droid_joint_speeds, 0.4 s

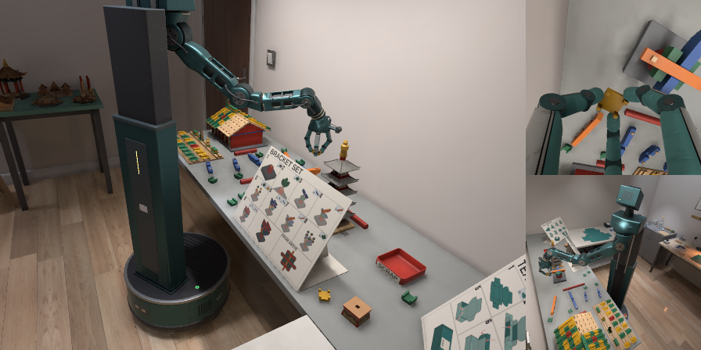R joints 71 46 55 19 -66 149, 311 -553 164, 0 -1 -100, -74 67 0, 32, tips 0 -23 152, 21 12 152, -22 13 152. Torso joints 704. Base. Camera -997 -1025 729, 78 43 -45, 51 -86 5

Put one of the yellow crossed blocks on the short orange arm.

[0.32, 0.15, -0.35, 0.30, 0.02, -0.53, 0.88, 0.000, 0.000, 0.000, -0.001, 0.001, -0.003, 0.000, 0.000, 0.000, 0.000, 0.000, 0.000, 0.000]
